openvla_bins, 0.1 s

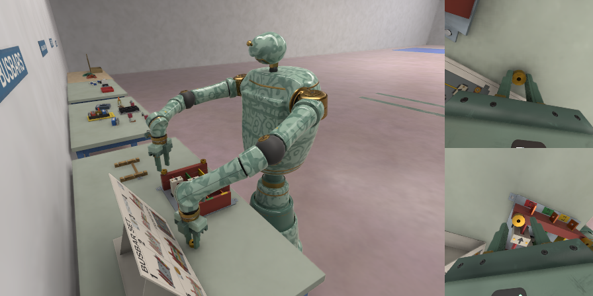R -270 81 1118, 2 90 43, 42 -40 81, 46. L -104 331 857, 2 90 43, 79 25 -56, 26. Base. Camera 1532, -2 -90 -43

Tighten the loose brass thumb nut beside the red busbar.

128 127 129 127 92 111 108 128 125 127 128 125 126 38 128 128 128
